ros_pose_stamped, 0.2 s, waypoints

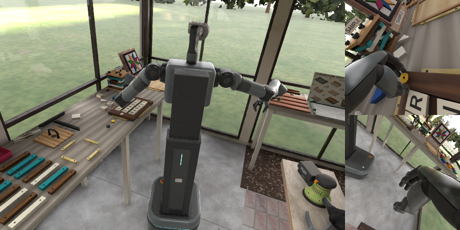R 371 -617 938, -1 -2 -100, 28 96 -2, 44, tips 17 17 124, 26 77 125, 6 77 124, -13 40 67. L 511 480 895, -1 0 -100, -94 -35 1, 30, tips 14 -24 123, 26 -71 125, 6 -71 125, -13 -40 66. Base. Camera -1212 64 1744, 86 1 -51, 6 -100 8
right_pose: {position: {x: 0.3708, y: -0.6171, z: 0.9377}, orientation: {x: -0.143, y: -0.990, z: 0.009, w: 0.004}}
right_gripper: {position: 0.0438}
right_thumb: {thumb_x: 0.0166, thumb_y: 0.0165, thumb_z: 0.1236}
right_index: {index_x: 0.0263, index_y: 0.0768, index_z: 0.1249}
right_middle: {middle_x: 0.0056, middle_y: 0.0768, middle_z: 0.1241}
right_ring: {ring_x: -0.0131, ring_y: 0.0403, ring_z: 0.0666}
left_pose: {position: {x: 0.5113, y: 0.4803, z: 0.8951}, orientation: {x: 0.820, y: -0.572, z: -0.003, w: 0.002}}
left_gripper: {position: 0.0298}
left_thumb: {thumb_x: 0.0141, thumb_y: -0.0244, thumb_z: 0.1228}
left_index: {index_x: 0.0257, index_y: -0.0706, index_z: 0.1246}
left_middle: {middle_x: 0.0056, middle_y: -0.0708, middle_z: 0.1248}
left_ring: {ring_x: -0.0131, ring_y: -0.0401, ring_z: 0.0663}
base: {forward: 0.0000, left: 0.0000, turn_left: 0.000}

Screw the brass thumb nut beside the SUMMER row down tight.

right_pose: {position: {x: 0.3712, y: -0.6175, z: 0.9371}, orientation: {x: -0.143, y: -0.990, z: 0.009, w: 0.004}}
right_gripper: {position: 0.0437}
right_thumb: {thumb_x: 0.0168, thumb_y: 0.0160, thumb_z: 0.1236}
right_index: {index_x: 0.0264, index_y: 0.0768, index_z: 0.1249}
right_middle: {middle_x: 0.0056, middle_y: 0.0765, middle_z: 0.1240}
right_ring: {ring_x: -0.0133, ring_y: 0.0403, ring_z: 0.0659}
left_pose: {position: {x: 0.5135, y: 0.4769, z: 0.8935}, orientation: {x: 0.928, y: -0.373, z: -0.004, w: -0.001}}
left_gripper: {position: 0.0314}
left_thumb: {thumb_x: 0.0168, thumb_y: -0.0229, thumb_z: 0.1234}
left_index: {index_x: 0.0254, index_y: -0.0708, index_z: 0.1246}
left_middle: {middle_x: 0.0056, middle_y: -0.0702, middle_z: 0.1248}
left_ring: {ring_x: -0.0133, ring_y: -0.0400, ring_z: 0.0660}
